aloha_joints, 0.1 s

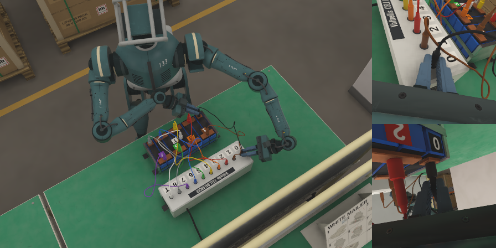R joints 75 8 -101 128 -160 53 -116, 248 186 144, 21 83 -51, -97 24 0, 10. L joints 87 53 -114 43 -13 98 63, 499 366 136, -11 -88 -45, -99 13 0, 10. Torso joints 370. Base. Camera 1085 73 1617, -47 3 -88, 15 99 -4
[1.511, 0.929, -1.995, 0.750, -0.235, 1.713, 1.102, 0.09, 1.310, 0.135, -1.761, 2.239, -2.795, 0.925, -2.024, 0.09, 0.370, 0.000, 0.000, 0.000]

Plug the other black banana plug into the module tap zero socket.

[1.509, 0.927, -1.995, 0.745, -0.233, 1.716, 1.101, 0.19, 1.317, 0.135, -1.760, 2.237, -2.793, 0.925, -2.028, 0.23, 0.371, 0.000, 0.000, 0.000]
